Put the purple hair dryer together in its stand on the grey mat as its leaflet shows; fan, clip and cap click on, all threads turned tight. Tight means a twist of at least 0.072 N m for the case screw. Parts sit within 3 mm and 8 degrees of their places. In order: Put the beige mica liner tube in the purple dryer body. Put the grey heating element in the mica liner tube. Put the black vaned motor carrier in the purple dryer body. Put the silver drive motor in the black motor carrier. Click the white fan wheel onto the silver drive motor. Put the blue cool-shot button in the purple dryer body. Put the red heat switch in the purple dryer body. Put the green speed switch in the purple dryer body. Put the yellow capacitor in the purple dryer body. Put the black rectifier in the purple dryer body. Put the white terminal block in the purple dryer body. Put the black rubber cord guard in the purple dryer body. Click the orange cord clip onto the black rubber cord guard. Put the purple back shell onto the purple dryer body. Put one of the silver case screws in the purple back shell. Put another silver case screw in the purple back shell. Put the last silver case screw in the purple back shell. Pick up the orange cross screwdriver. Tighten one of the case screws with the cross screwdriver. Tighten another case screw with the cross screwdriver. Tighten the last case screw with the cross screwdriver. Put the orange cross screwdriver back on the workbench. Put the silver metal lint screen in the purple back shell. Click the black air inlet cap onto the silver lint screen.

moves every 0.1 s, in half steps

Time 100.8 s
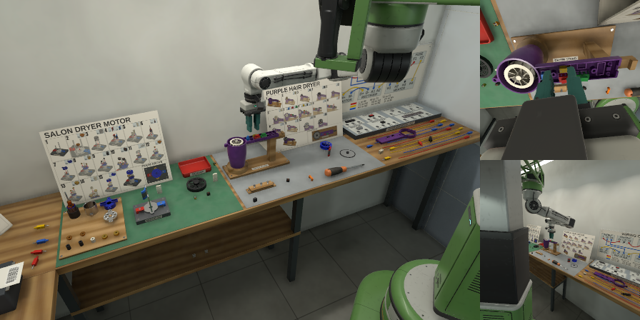C534 R506656537499600500588501547024e593598548

R471454471500470500500
R471464473500474500500
R478476478500480500500
R488490486
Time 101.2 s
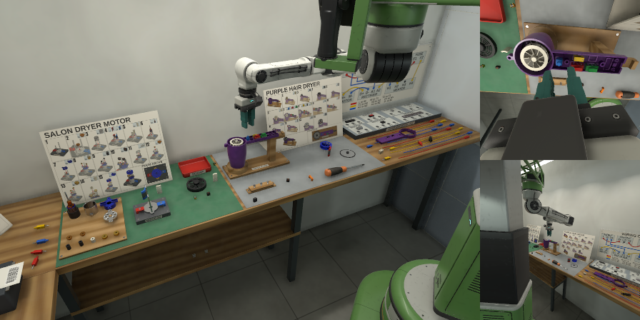C534 R501650532499600500579500562024e586593550

R496496494500496500500
hold
hold
hold
B498498499
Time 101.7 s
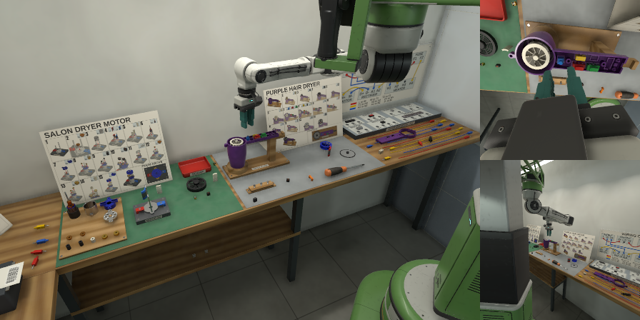C534 R501650531499600500578500562024e586593550

B492492496
B484484493
B478477491
B473473490
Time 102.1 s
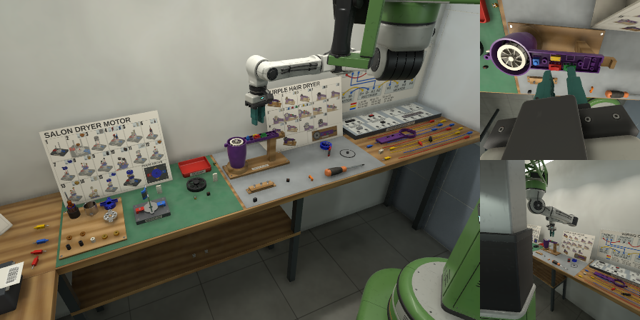C534 R515650538499600500580500560024e597593554

B470470488
B470470488
B473472489
B477477490
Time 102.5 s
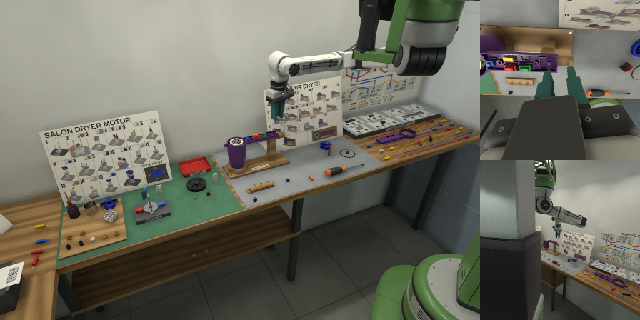C534 R536650548499600500582501558024e619593561

B484484493
B492492497
hold
hold
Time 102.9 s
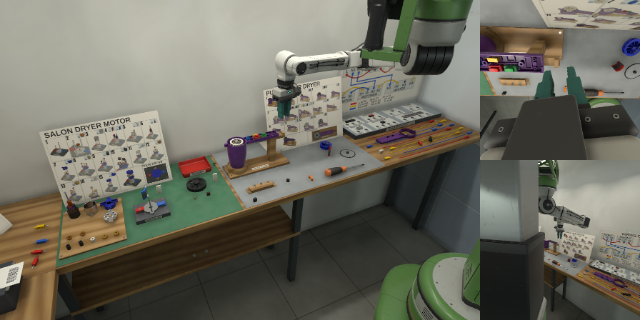C534 R541650551499600500582501557024e626593563

hold
hold
hold
R489500474
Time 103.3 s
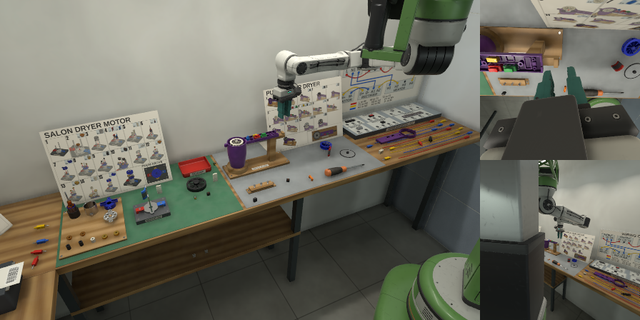C534 R541650550499600500582500557024e626593563

R477502448
R464514425
R460528413e440524485
R458538405e434526481
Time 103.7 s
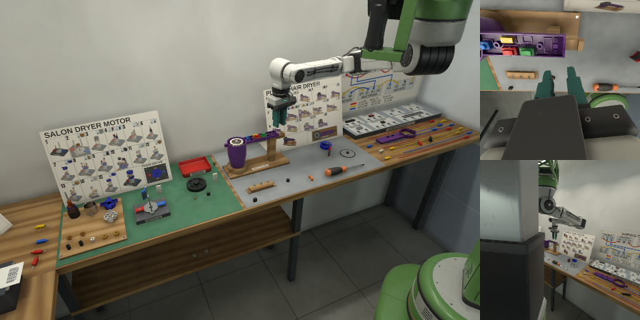C534 R533654534500600500582500557024e617597561

R458542405e431530475
R458544407e431534469
R458544409e431534465
R458546409e433534461
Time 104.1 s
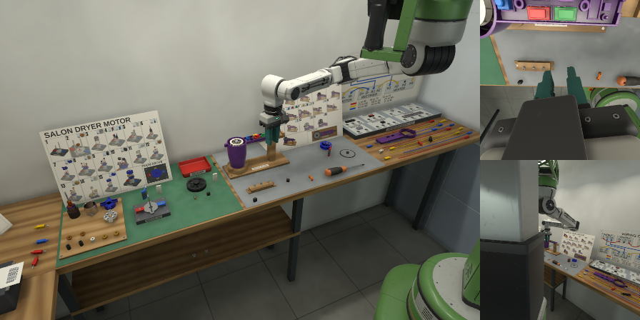C534 R524663514500600500582500557024e602603555

R458548409e433534455
R458548409e433534451
R460550411e435532449
R460552413e439532445
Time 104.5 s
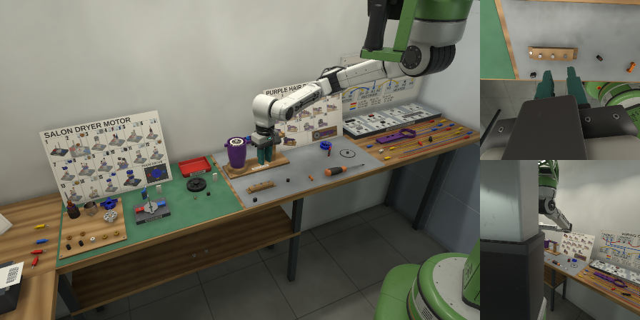C534 R516674495500600500582500557024e588610545

R460552413e441530439
R460554415e443528435
R464556421500500500500e449526437
R473550439
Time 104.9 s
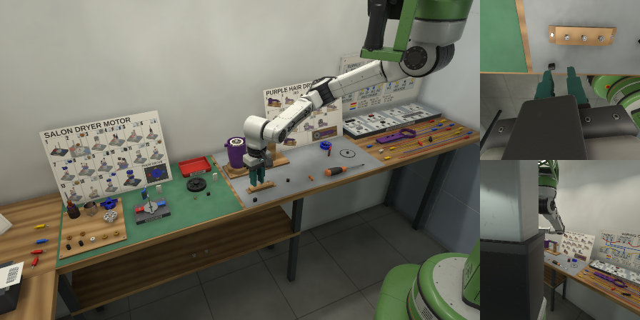C534 R508686478501600500582499557024e576616532

R483540460
R490520482
hold
R500500500
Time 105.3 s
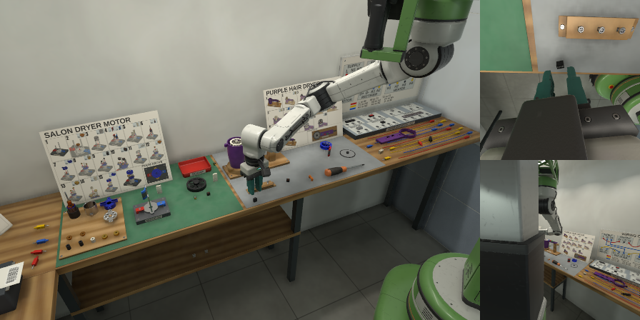C534 R506690474500600500582500557024e573619527

hold
hold
R498522502
R498546506
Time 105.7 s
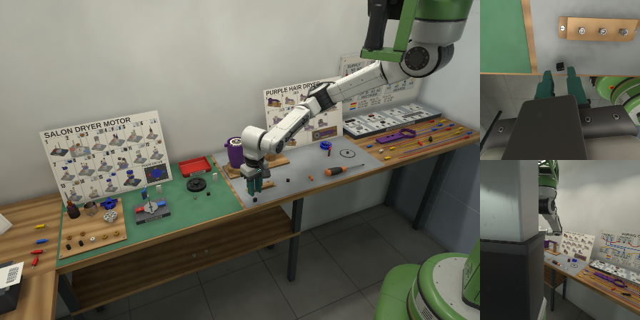C534 R506693475500600500582500557024e573620526

R498548504
R500534502e502508492
hold
R500504500
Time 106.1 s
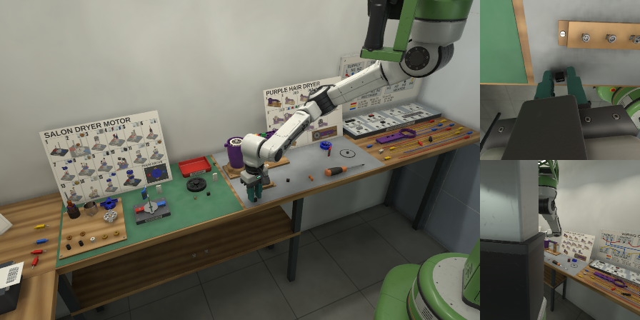C534 R506699475500600500582500557024e574622524

hold
R500500500498500500476
hold
hold
hold
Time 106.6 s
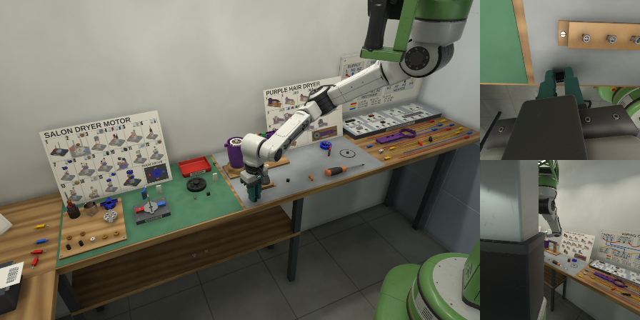C534 R506699475500600499582500557014e574622524

hold
hold
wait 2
R500468504500502500500
R502438512500504500500
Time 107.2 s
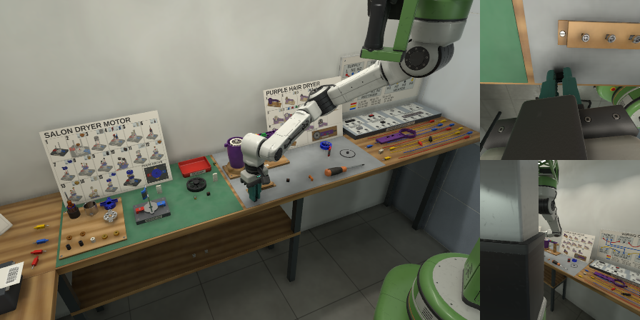C534 R506697475500600499582500557013e574622525

R505416534500506500500e509466542
R509412556500508500500e517460552
R511412574500508500500e527460557
R516422584500508498500e531462555
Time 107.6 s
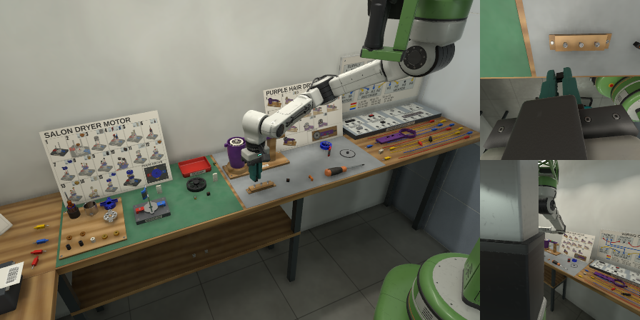C534 R507679486499600499585501552013e578614535

R516430592500508498500e537464555
R516436596500508498500e541466551
R516442598500508500500e543466547
R518448602502508500500e545466543
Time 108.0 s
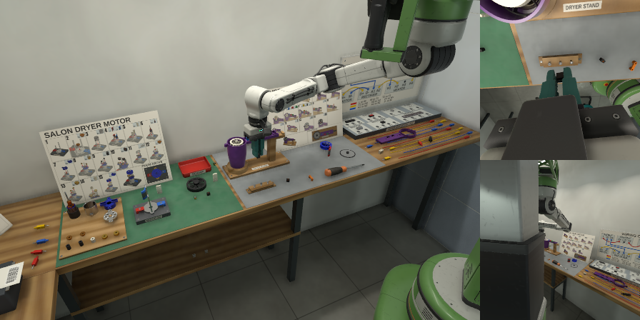C534 R511665506500600499588501547013e587607546

R518454604502508500500e545468539
R518456606500508500500e545468537
R518462606500508498500e543470533
R518470604500508498500e541474527
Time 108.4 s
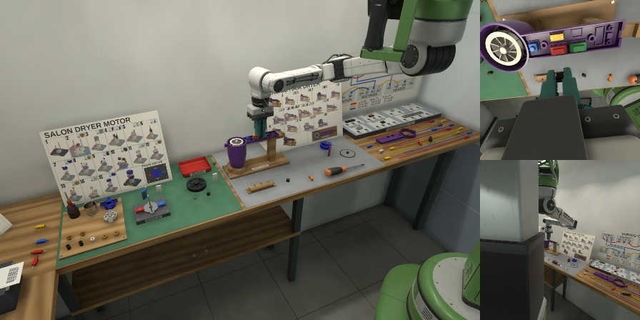C534 R514656528500600500591500542013e596600554

R514488586500506500500
R509504560500504500500
R505512530
R502514510502502500500
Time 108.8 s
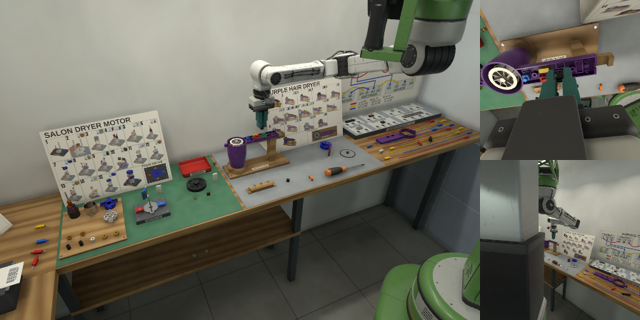C534 R516656541500600499592500539013e601599557

hold
hold
hold
R498516500
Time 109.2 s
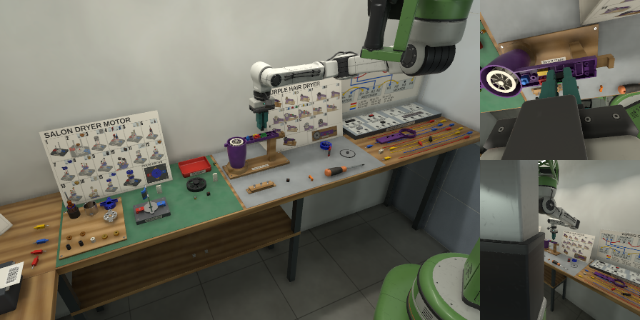C534 R517657541500600500592500539013e601600556

R498530500
R498530498
R500520498
R500516500
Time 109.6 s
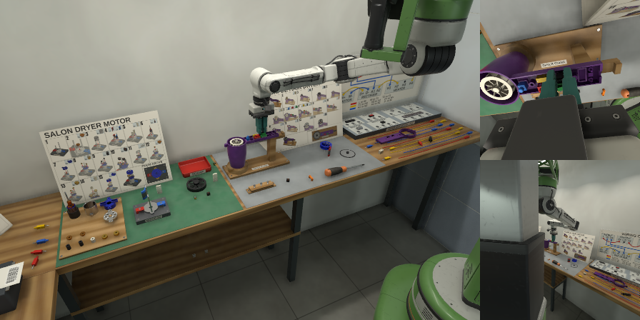C534 R516663541500600500592500539013e601603555

R500514500
R500508500
hold
hold
R500500500498500500510
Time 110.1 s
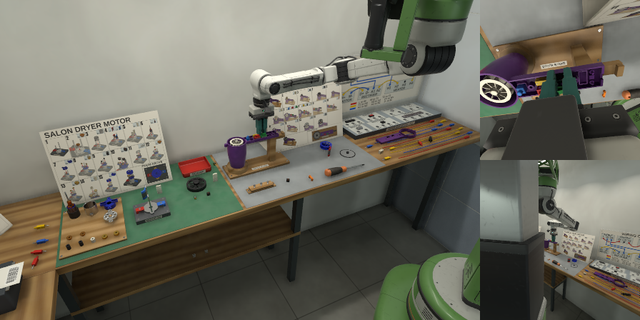C534 R516664541500600500592500539013e601604555

R500500500500500500505
Re502492504
hold
hold
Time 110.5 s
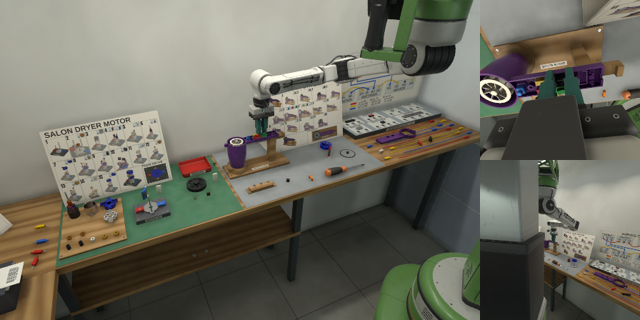C534 R516665541500600500592500539018e601603555

R500500500
R500492500
R500480500
R514468502
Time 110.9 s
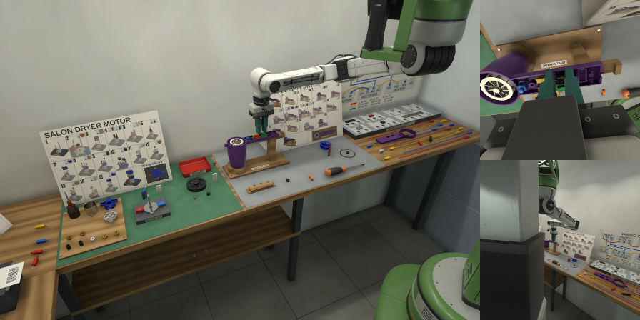C534 R516662541500600500592500539018e601602555

R540466503
R570474507498500500518
R594490510e594504520
R610502512500498500500e608508514
